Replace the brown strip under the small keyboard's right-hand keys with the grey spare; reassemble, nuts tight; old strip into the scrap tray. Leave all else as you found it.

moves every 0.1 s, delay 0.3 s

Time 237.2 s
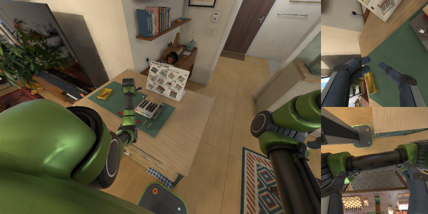C548 R575555256500600500550500587126t500425646i512574647m488574647e596579296 L434655441473552581527585454018t500518645i512483646m488483646e453642323 E530548

L466507476501464479500
L469508475501464479500
L473508473501464478500
L476509472500465478500
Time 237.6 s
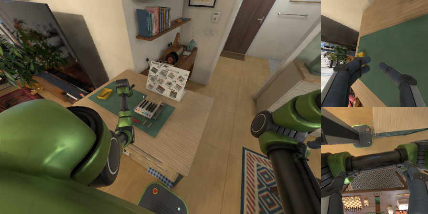C548 R575555256500600500550500587126t500425646i512574647m488574647e596579296 L418658433453561564566572481018t500518645i512483646m488483646e448643321 E530548

L479510470499465478500
L483510470499466477500
L487511470498466477500
L490510471498466476500
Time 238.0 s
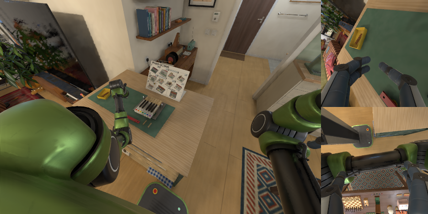C548 R575555256500600500550500587126t500425646i512574647m488574647e596579296 L409662423447574542584552514018t500518645i512483646m488483646e444643320 E530548

L494510471497466476500
L497510472497466476500
L501510473496467475500
L503510475496468475500
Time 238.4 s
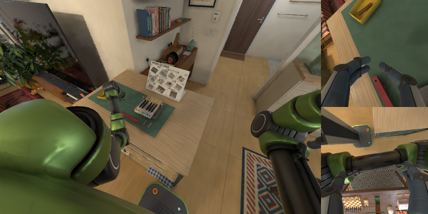C548 R575555256500600500550500587126t500425646i512574647m488574647e597580296 L405666414456587523584531544018t500518645i512483646m488483646e442644318 E530548

L505513478496470475500
L507516481496473478500
L506519485497480483500
L505519490498487489500
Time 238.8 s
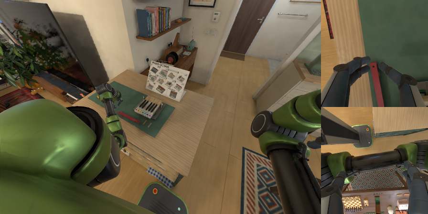C548 R575555256500600500550500587126t500425646i512574647m488574647e597580296 L406671404482598504563509577018t500518645i512483646m488483646e438645315 E530548

L502514494
L502507497
hold
L501499499500500500500
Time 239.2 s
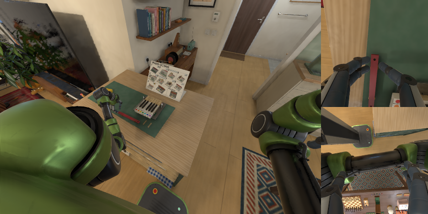C548 R575555256500600500550500587126t500425646i512574647m488574647e597580296 L408677400498600499549502587018t500518645i512483646m488483646e437646312 E530548

hold
L500500499t500504500i500496500m500496500
L500505499
L500511499
L501514498
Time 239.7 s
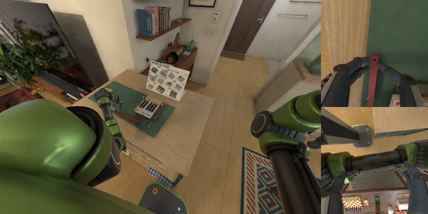C548 R575555256500600500550500587126t500425646i512574647m488574647e597580296 L409678400499600498548502588019t500519645i512482646m488482646e437647311 E530548

L501514498
L501512499
L500509499
L500505499
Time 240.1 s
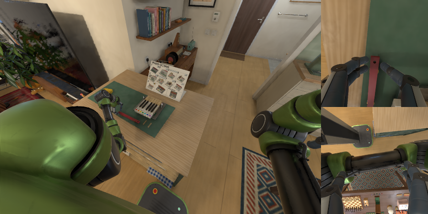C548 R575555256500600500550500587126t500425646i512574647m488574647e597580296 L409683400499600498548502588026t500522645i512479647m488479646e438647310 E530548

hold
hold
hold
Lt500495500i500505500m500505500
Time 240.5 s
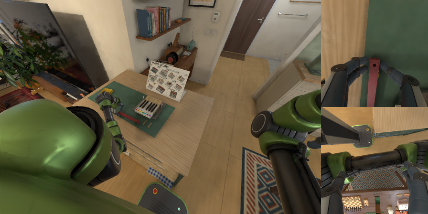C548 R575555256500600500550500587126t500425646i512574647m488574647e597580296 L409685400499600498548502588026t500522645i512479647m488479646e438648310 E530548

hold
Li500505500
Lt500499500i500501500m500501500
Lt500491496i500507497m500507497
Lt500482492i500514495m500514495
Lt500475488i500519492m500519492
Lt500477489
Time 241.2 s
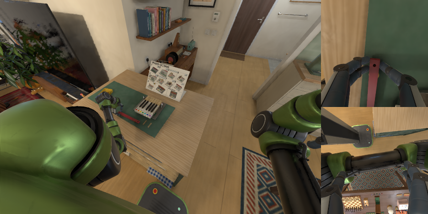C548 R575555256500600500550500587126t500425646i512574647m488574647e597580296 L409685400499600498548502588020t500519646i512482647m488482647e438648310 E530548

L500499499499499499500i500519492m500519492
L500498499498499498500
L500497499496500497500
L500496499495500497500
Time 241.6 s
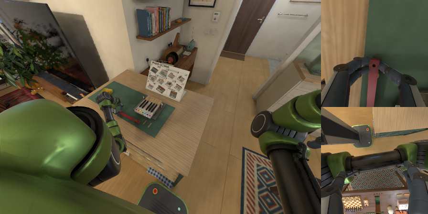C548 R575555256500600500550500587126t500425646i512574647m488574647e597580296 L409685400499600498548502588016t500516644i512483646m488483646e438648310 E530548

L500495499495500498500
L500493499
L501488499
L502482500
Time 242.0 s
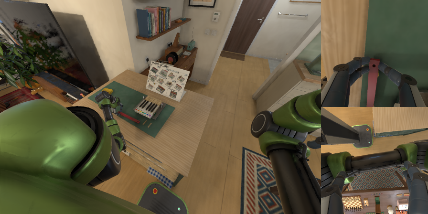C548 R575555256500600500550500587126t500425646i512574647m488574647e597580296 L409685400502600494548504588016t500516644i512483646m488483646e437646312 E530548

L505476502
L510471506
L518470513
L528473522500500499500
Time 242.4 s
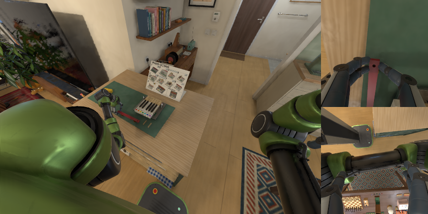C548 R575555256500600500550500587126t500425646i512574647m488574647e597580296 L409682400502600492547506588016t500516644i512483646m488483646e436645314 E530548

L538480530
L546488536
L551494540
L553497542
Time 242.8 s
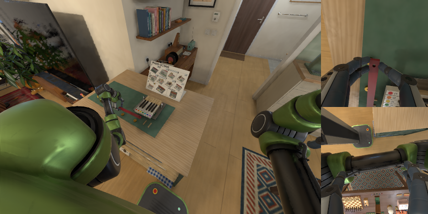C548 R575555256500600500550500587126t500425646i512574647m488574647e597580296 L414672405503600492548506588016t500516644i512483646m488483646e437643318 E530548

L553498542
L552498541
L549498538
L544499534
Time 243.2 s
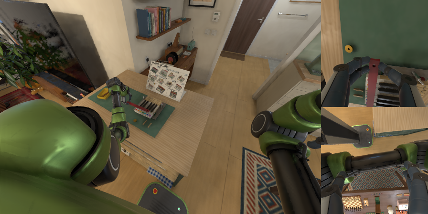C548 R575555256500600500550500587126t500425646i512574647m488574647e597580296 L431670418503600491547506588016t500516644i512483646m488483646e442637327 E530548

L538500529
L532500524
L525501518
L518503513
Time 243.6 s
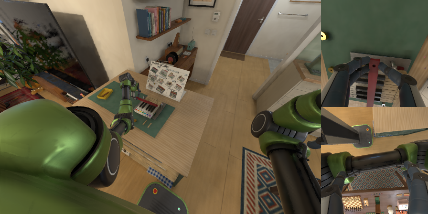C548 R575555256500600500550500587126t500425646i512574647m488574647e596579296 L448670433503600491547507588016t500516644i512483646m488483646e449628338 E530548

L511503507t500479491m500520492
L505501503
hold
hold
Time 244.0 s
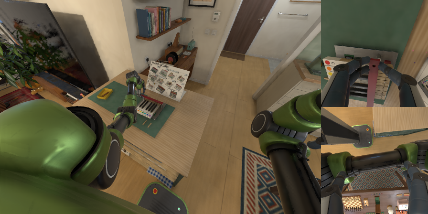C548 R575555256500600500550500587126t500425646i512574647m488574647e596579296 L457671440503600491547506588016t500516644i512483646m488483646e453622343 E530548

hold
L501500498500501499500
L502502498
L501503498500501499500
L501503498
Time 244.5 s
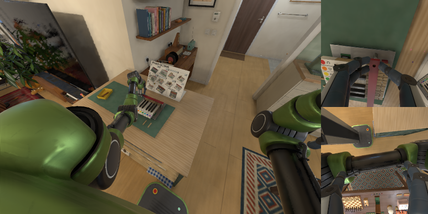C548 R575555256500600500550500587126t500425646i512574647m488574647e596579296 L459671442503600492547506588016t500516644i512483646m488483646e454621344 E530548

L500502498
L500502498
L500503498
L501504498
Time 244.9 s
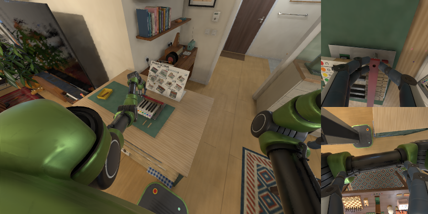C548 R575555256500600500550500587126t500425646i512574647m488574647e596579296 L459673442504600491548506587016t500516644i512483646m488483646e453621344 E530548

hold
hold
L500499498
hold
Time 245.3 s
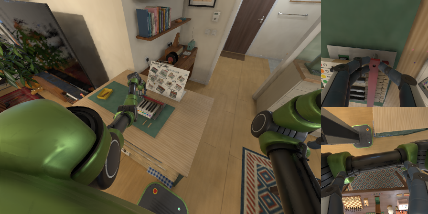C548 R575555256500600500550500587126t500425646i512574647m488574647e596579296 L459674442504600492548505587016t500516644i512483646m488483646e453621344 E530548

hold
hold
L501502499
L501505499
L501506498
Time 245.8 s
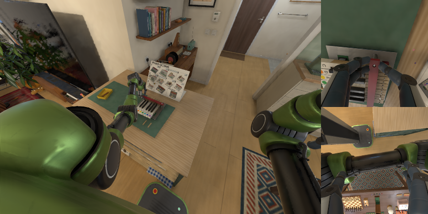C548 R575555256500600500550500587126t500425646i512574647m488574647e596579296 L459675442504600492549505587016t500516644i512483646m488483646e453621344 E530548

L500505498
L500503498
hold
hold
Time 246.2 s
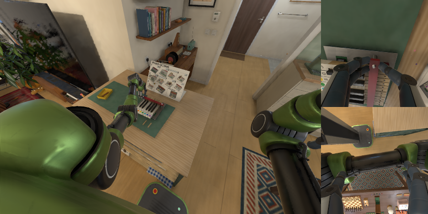C548 R575555256500600500550500587126t500425646i512574647m488574647e596579296 L459677442504600491549506587016t500516644i512483646m488483646e454621344 E530548

Lt500484494i500514495m500515494
L500498498t500494498i500505498m500505498
L500497498t500501500i500499500m500499500
L500496498t500502500i500498500m500498500
L501492498t500502500i500497500m500497500
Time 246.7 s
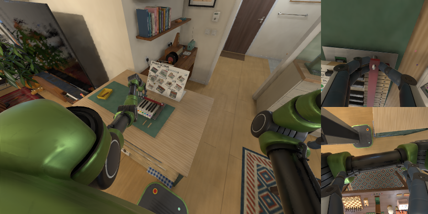C548 R575555256500600500550500587126t500425646i512574647m488574647e596579296 L459678442504600492549505587016t500516644i512483646m488483646e453621344 E530548

L500487498i500498500m500498500
L499481497
L496478494t500501500m500499500
L487479484501502500500t500502500i500499500m500499500
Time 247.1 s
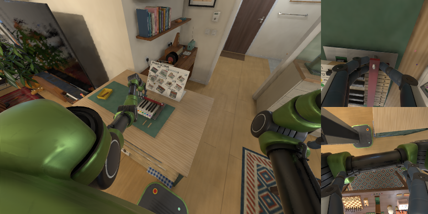C548 R575555256500600500550500587126t500425646i512574647m488574647e596579296 L459677442504600491549506587021t500519645i512481646m488481647e453621344 E530548

L477483473501503501500
L466489462502504501500t500502500
L459493455502505501500
L454497451502505501500t500501501
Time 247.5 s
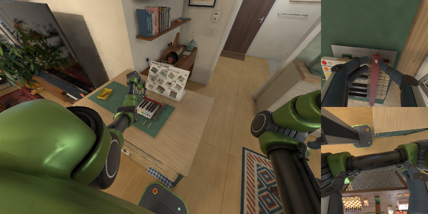C548 R575555256500600500550500587126t500425646i512574647m488574647e596579296 L456670439504600492549505587024t500521645i512479646m488479647e451625341 E530548

L453498449502505501500
L452499448502505501500
L452500448502506501500
L453503450502506501500
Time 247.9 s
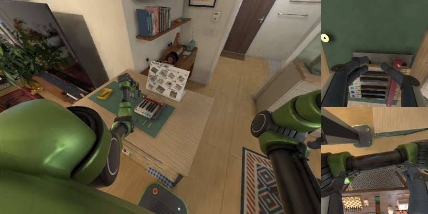C548 R575555256500600500550500587126t500425646i512574647m488574647e596579296 L444668426503600495553503584026t500522645i512479646m488479647e447634332 E530548

L456508453502505501500
L463517460502504501500
L472524469501503501500
L483527481
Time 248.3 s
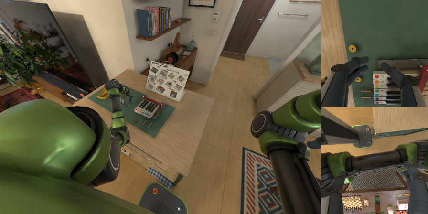C548 R575555256500600500550500587126t500425646i512574647m488574647e596580296 L427668409501600498559501581026t500522646i512479646m488479647e442643319 E530548

L491525490
L497517495
hold
hold
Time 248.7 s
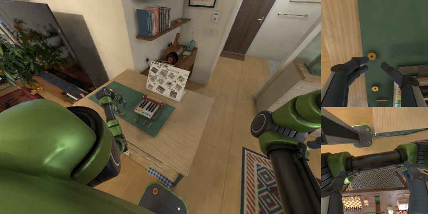C548 R575555256500600500550500587126t500425646i512574647m488574647e597580297 L417675398500600500562500578026t500522646i512479646m488479647e440648310 E530548

hold
hold
L501505499t500501500i500499501m500499500
L502511499
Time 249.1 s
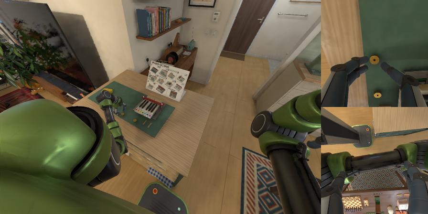C548 R575555256500600500550500587126t500425646i512574647m488574647e597580296 L416680397500600500562500578026t500522646i512479646m488479647e440649308 E530548

L502516499i500499500
L501515499m500499500
L500512499
L500509499
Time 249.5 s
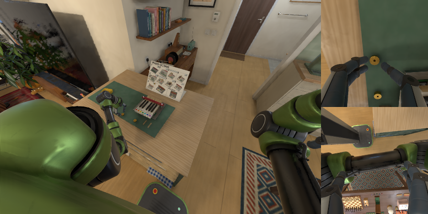C548 R575555256500600500550500587126t500425646i512574647m488574647e597580296 L416681397500600500562500578028t500523646i512478647m488478647e440649308 E530548

L500505499
hold
hold
hold
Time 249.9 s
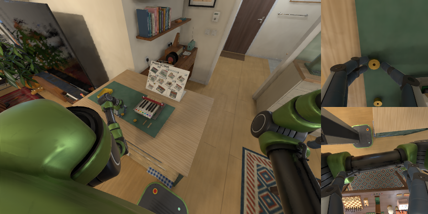C548 R575555256500600500550500587126t500425646i512574647m488574647e597580296 L416686397500600500562500578028t500523646i512478646m488478647e440650307 E530548

Lt500495500i500504500m500504500
Lt500494500m500505500
Lt500494500i500505500m500505500
Lt500494500i500505500m500505500
Lt500499499i500505500m500501499
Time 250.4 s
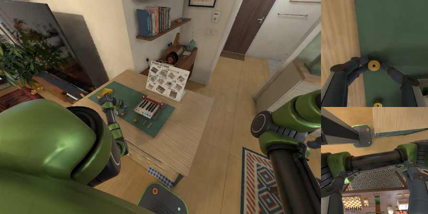C548 R575555256500600500550500587126t500425646i512574647m488574647e597580296 L416687397500600500562500578027t500523646i512478646m488478647e441650306 E530548

Lt500496499i500501500m500503499
Lt500491496i500504498m500506497
Lt500487495i500507497m500510497
Lt500490496i500507497m500508497
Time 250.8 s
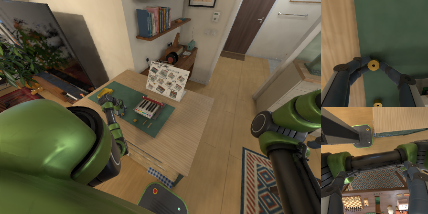C548 R575555256500600500550500587126t500425646i512574647m488574647e596580296 L416687397500600500562500578019t500518646i512483647m488481647e441650306 E530548

L501497499m500508498
L501494499
L500492499
L500489499t500491497
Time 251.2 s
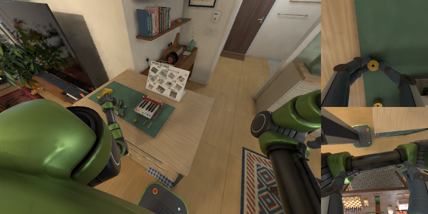C548 R575555256500600500550500587126t500425646i512574647m488574647e597580296 L416687397500600500562500578017t500516645i512483646m488482646e441650306 E530548

L500485498i500508498m500509497
L501479499t500490497
L503472501i500508497
L507466506500499500500
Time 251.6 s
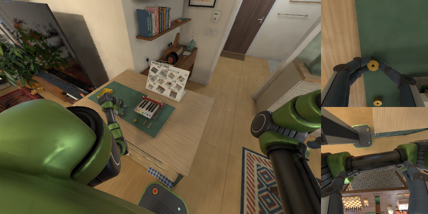C548 R575555256500600500550500587126t500425646i512574647m488574647e597580296 L416685397500600500562500578017t500516645i512483646m488482647e440650307 E530548

L516464515500498500500t500490496i500509497m500510497
L525466525500496500500
L536476535500494500500t500489496
L543485542500493500500
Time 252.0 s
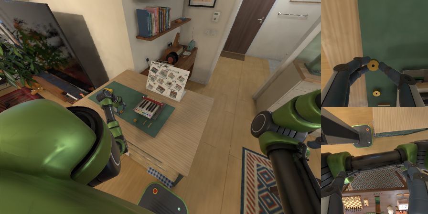C548 R575555256500600500550500587126t500425646i512574647m488574647e597580296 L417675398500600500562500579017t500516645i512483646m488482647e440648311 E530548

L547493547501492500500i500509497
L548496548501492500500t500488495i500510496m500511496
L548498548501492500500
L547498546501492500500
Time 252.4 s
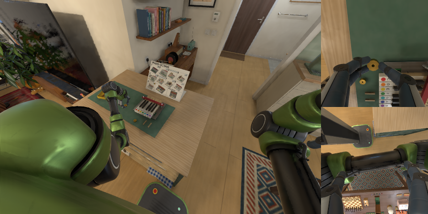C548 R575555256500600500550500587126t500425646i512574647m488574647e597580296 L427668409500600499557501582016t500516645i512483646m488482647e442644318 E530548

L543499542501493500500
L538499537501493500500
L531501531501494500500
L526502525501495500500
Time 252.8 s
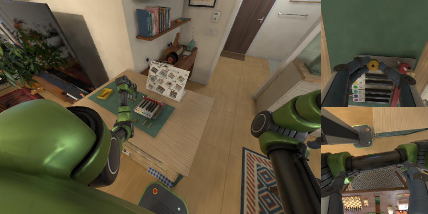C548 R575555256500600500550500587126t500425646i512574647m488574647e596579296 L444667426500600499549501587016t500516645i512483646m488482647e448637329 E530548

L519504518
L513504512501498500500
L507503506
hold
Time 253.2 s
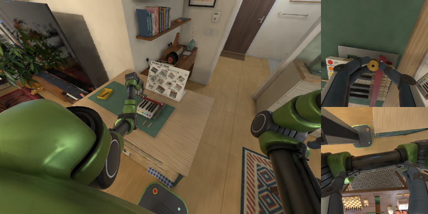C548 R575555256500600500550500587126t500425646i512574647m488574647e596579296 L455668438500600499542501591016t500516645i512483646m488482646e454629338 E530548

hold
L500499498501500500500
hold
hold
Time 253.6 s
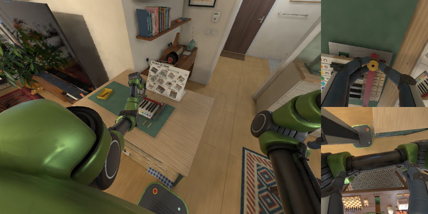C548 R575555256500600500550500587126t500425646i512574647m488574647e596579296 L459670442500600500540500591016t500516645i512483646m488482646e455626340 E530548

L500500499
L500502499
L500503499
L500503499
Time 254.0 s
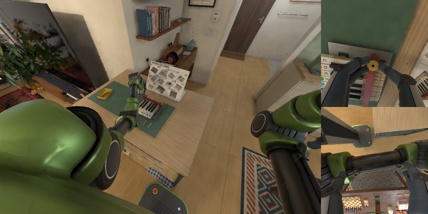C548 R575555256500600500550500587126t500425646i512574647m488574647e596579296 L459670442500600500540500591016t500516645i512483646m488482646e455627340 E530548

L500503499
L500502499
L500502498t500489496
L500502498
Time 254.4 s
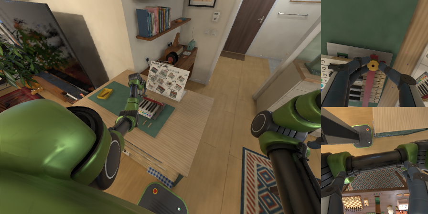C548 R575555256500600500550500587126t500425646i512574647m488574647e596579296 L459671442500600500540500591016t500516645i512483646m488482646e455627340 E530548

hold
hold
hold
hold
